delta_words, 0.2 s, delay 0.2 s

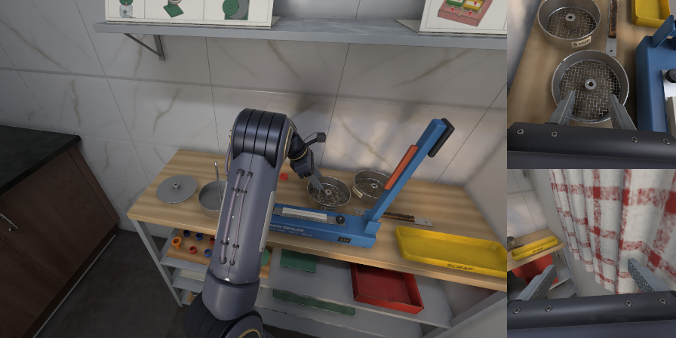R 474 362 -263, 70 28 66, 68 1 -73, 110. L 223 533 573, 61 79 -11, -18 -1 -98, 50. Base. Head 52 40. Camera 1467, 0 64 77, 100 0 0

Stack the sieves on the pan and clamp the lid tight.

R right 0 tipaway 0 L right 3 down 5 tipaway 0 B500500500 E500500
